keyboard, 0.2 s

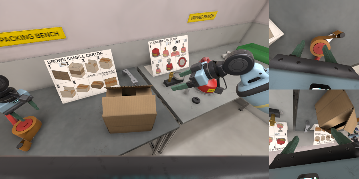R 209 323 380, -59 71 39, -55 0 -84, 110. L -538 464 291, 0 100 -2, -38 -2 -92, 60. Base. Head 0 45. Camera 596, 0 71 71, 100 0 0

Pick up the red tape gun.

L> a42 r3 w2 e3
